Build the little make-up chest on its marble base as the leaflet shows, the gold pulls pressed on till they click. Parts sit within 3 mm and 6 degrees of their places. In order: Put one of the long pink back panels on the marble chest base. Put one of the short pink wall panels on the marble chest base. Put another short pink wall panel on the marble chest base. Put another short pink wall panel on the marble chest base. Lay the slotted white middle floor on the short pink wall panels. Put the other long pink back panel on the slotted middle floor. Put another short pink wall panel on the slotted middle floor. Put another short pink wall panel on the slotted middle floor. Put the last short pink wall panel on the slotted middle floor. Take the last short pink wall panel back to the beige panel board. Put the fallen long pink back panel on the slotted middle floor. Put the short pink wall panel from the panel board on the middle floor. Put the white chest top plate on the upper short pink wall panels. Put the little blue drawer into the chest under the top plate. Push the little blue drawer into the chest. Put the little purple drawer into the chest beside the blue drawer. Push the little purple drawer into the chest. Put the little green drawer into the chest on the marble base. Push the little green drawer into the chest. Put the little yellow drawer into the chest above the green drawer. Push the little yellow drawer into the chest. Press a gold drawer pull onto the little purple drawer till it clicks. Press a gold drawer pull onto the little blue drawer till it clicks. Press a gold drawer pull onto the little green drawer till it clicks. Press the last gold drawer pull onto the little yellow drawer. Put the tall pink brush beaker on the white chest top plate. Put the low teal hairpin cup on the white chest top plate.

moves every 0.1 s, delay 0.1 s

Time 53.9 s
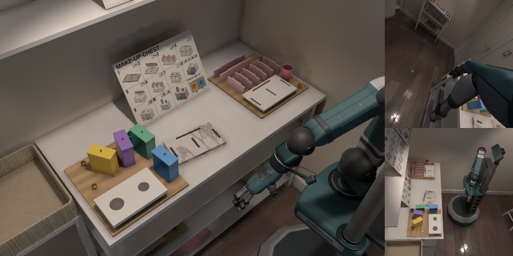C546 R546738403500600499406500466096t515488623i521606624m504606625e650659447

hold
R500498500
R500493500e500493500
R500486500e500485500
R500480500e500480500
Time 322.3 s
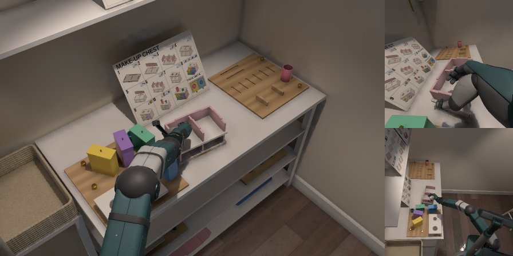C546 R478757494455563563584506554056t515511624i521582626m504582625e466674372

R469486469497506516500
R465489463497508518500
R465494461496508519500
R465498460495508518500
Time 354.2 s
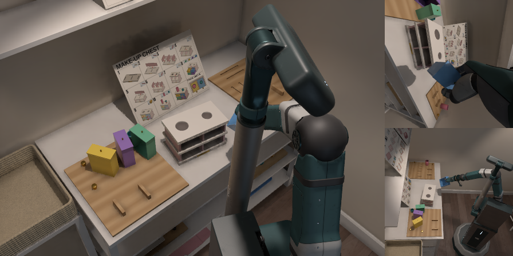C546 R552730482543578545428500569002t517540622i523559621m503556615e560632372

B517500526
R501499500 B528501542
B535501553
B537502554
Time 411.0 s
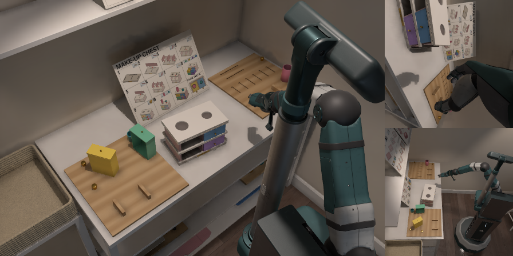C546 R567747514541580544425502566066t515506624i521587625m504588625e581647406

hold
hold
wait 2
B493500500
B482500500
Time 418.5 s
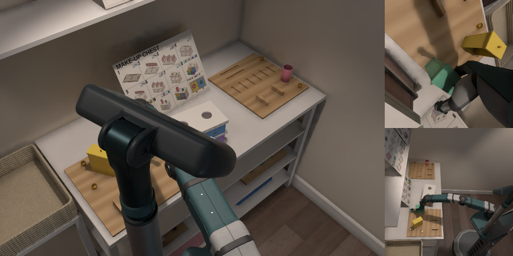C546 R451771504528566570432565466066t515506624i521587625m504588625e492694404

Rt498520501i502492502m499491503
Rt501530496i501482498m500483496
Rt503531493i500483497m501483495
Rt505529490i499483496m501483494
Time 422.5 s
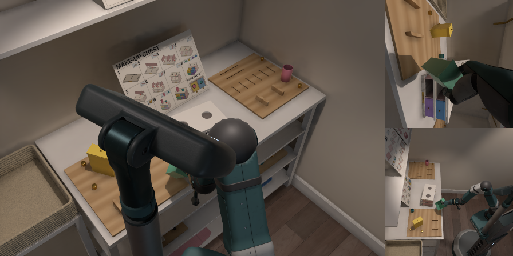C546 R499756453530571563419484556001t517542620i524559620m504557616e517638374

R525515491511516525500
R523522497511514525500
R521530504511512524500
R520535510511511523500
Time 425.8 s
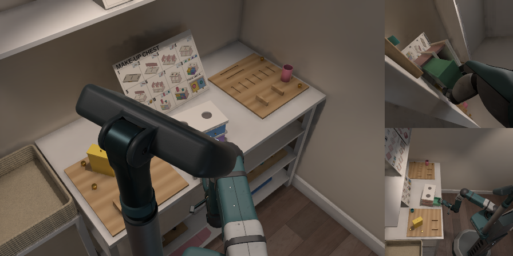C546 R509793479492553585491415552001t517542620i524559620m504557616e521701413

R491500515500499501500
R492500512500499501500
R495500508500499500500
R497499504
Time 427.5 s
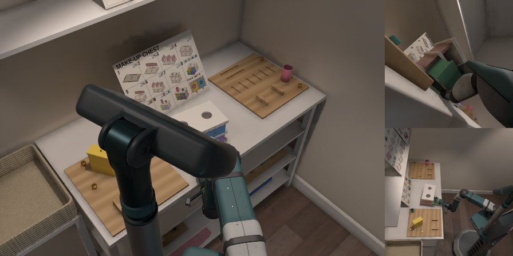C546 R505793486489553584490415552040t516536624i523591623m504591622e519702413

Rt499498499i503508499
Rt497487500i503509499
Rt498487500i503509499
Rt499487500i502508499
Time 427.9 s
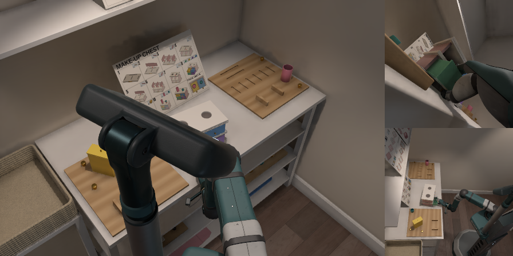C546 R505793486489552585490415551043t515535623i525594622m504593622e519702413

Rt499487500i500506499
Rt500486500i499503499
Rt500485501i497500499
Rt501484503i497498499
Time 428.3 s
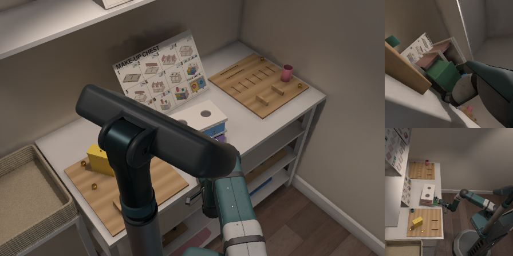C546 R505792486489552585490415551046t515533621i524595622m504593622e519702413

Rt501484505i497498500
Rt502485504
Rt503486503i501505501
Ri504509500
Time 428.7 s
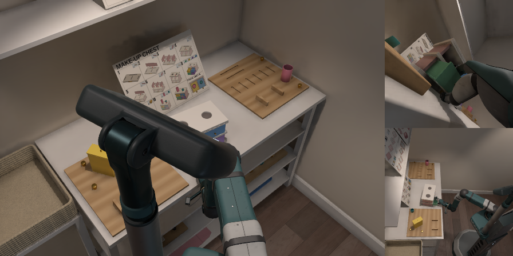C546 R504792486489552585490415551045t514531623i521588622m504593622e519701413

Ri507512499
Ri509514498
Ri509515497
Rt500486502i506511497
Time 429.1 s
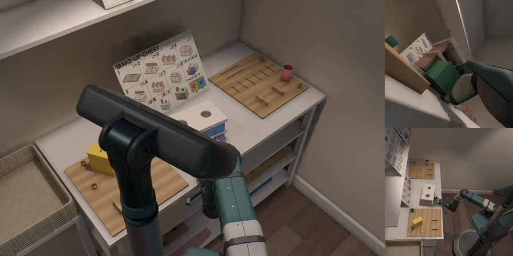C546 R505792486489552585490415551049t516531624i527596622m504593622e519702413

Rt499486502i500505498
Rt498486501i494496499
Rt497486502
R502501496i496499500
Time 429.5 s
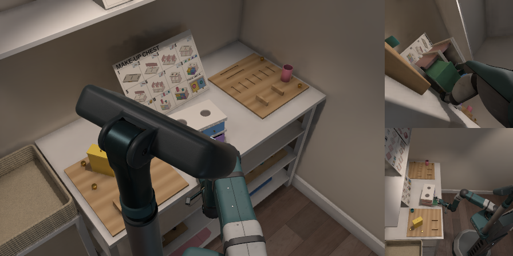C546 R504792486489552585490415551049t514531624i526596621m504593622e519701413

R507497490500501500500t499487502i499505500
R512493484500502500500i501507499
R514491478500502500500t499488501i500502499
R515490476500502500500t499491501
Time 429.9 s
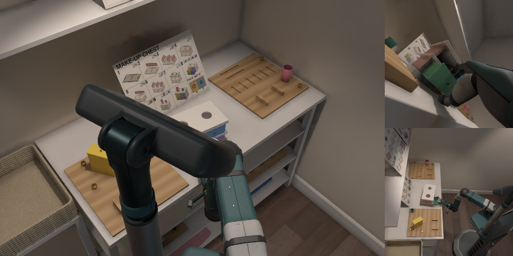C546 R508790481491552585491415552060t513520625i524599621m504593622e520699413

R514490476500502500500m500500501
R512493479498502500500t501497500m500499502
R508497485495501500500m500499502
R505501489492501500500t501499500m500499502
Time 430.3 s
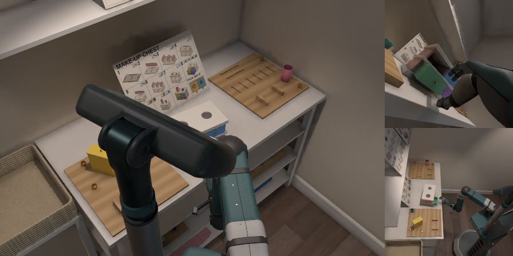C546 R514786471493554584493416554066t513514626i523597620m504593623e523693412

R504503491490501500500
R503504491489501500500m500500501
R503503492489500500500
R503503492489500500500
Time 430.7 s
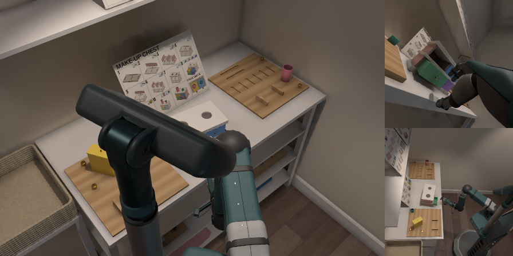C546 R515788467494566575493425566067t514513626i523597620m504592625e524687411

R502504492489500500500
R502503493491500500500
R502501496494500500500
R501501498496500500500
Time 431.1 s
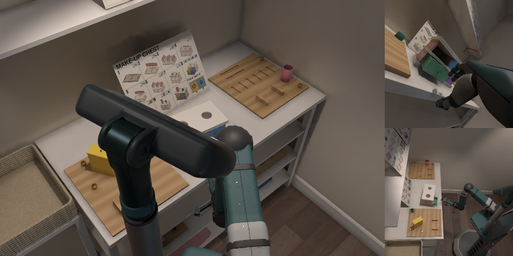C546 R516790463495576565494435576067t514513626i523597620m504593625e524680409

hold
hold
R497501505
R494502510500499500500
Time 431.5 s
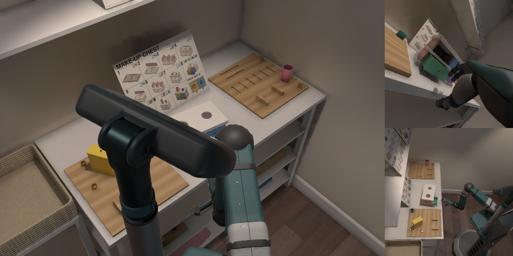C546 R516790463495578563494437577067t514513626i523597620m504593625e524678408

R493502513500499500500
R492501515500499500500
R492499514500498500500
R492497514
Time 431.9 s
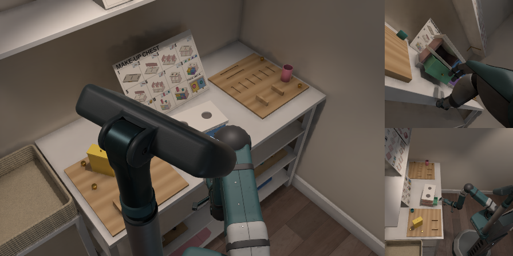C546 R513791469493578563492437577067t514513626i523597620m504593625e523679409

R491498515500498500500
R490499516t500499500i499500500
R490502519t502501500
R491505520501499500500t505505501i499500500
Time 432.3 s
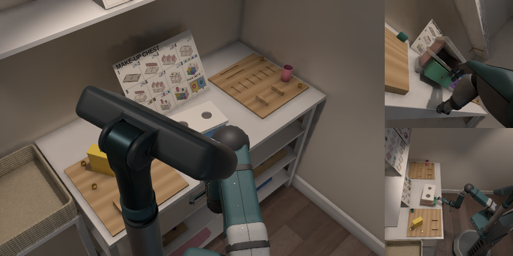C546 R509789474492578562490438578077t507502624i523596620m504593625e521678408

R492508518t509510502
R493509516503499501500t513513503
R494510514t517515504
Rt520517505i499499500
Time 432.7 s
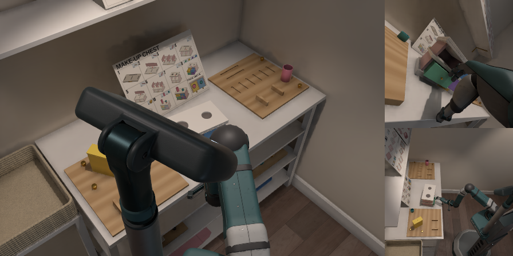C546 R508788477493581559488441580088t503491622i522596620m504593625e521677407

Rt522518505i498499500
Rt523518504i497499499
R495511508506500503500t523518504i498499499
R497509505
R500507501506501503500
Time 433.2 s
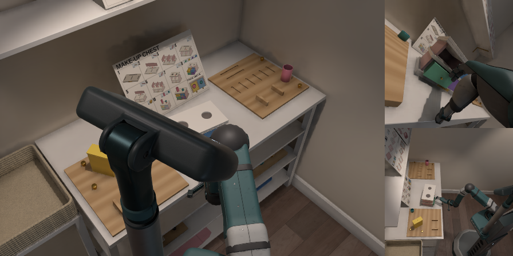C546 R507788478493581558487441580088t504490622i519595620m504593625e520676407

R503504497
R506501494505502503500
R506499493
R505498494504502503500
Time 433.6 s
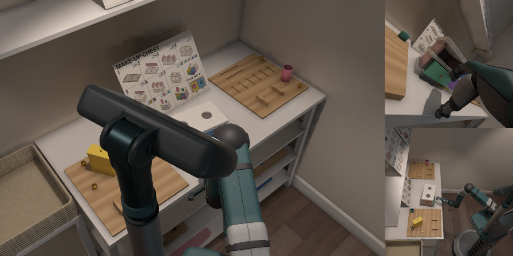C546 R509788475494580560488440579081t509497624i519594619m504593625e521676407

R503498498t510508501
R502499500t501502500
Rt493498499
R502500501t487496498
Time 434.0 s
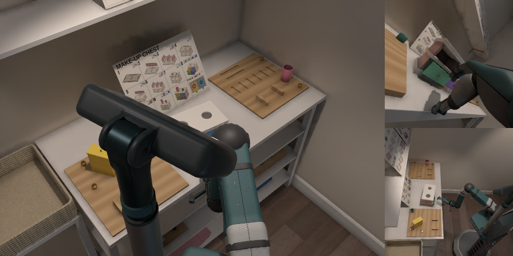C546 R510787473493578562489438577080t517498625i519594619m504593625e521676407

Rt499498500i501490505m500495501
Rt504499500i502485506m500495500
Rt507500500m500495500
Rm500495500
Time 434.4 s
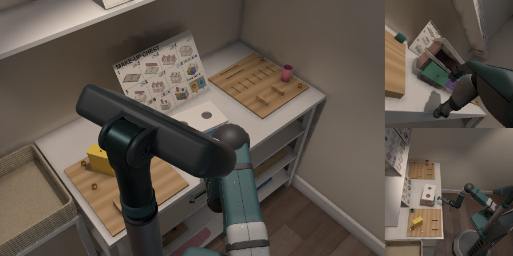C546 R510787474493577563491437577077t512496624i520587624m504589625e522677407

Rt501499500i500495500m500495500
Ri500495500m500495500
Ri500495500m500495500
Ri500495500m500495500
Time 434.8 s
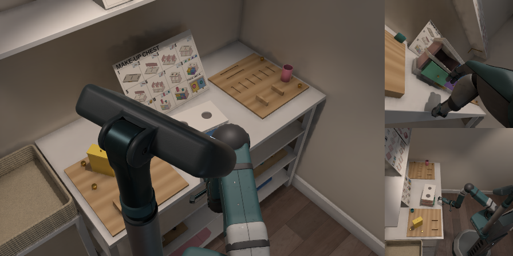C546 R510787474493577563491437577070t515495624i521577625m504583625e522677407

Ri500495500m500495500
Ri500495500m500495500
Ri500496500m500495500
Ri500496500m500495500
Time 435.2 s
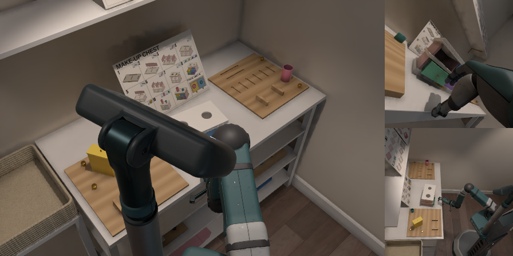C546 R510787474493577563491437577064t515495624i521571625m504577625e522677407

Ri500496500m500495500
Ri500496500m500495500
Ri500495500m500495500
Ri500495500m500495500
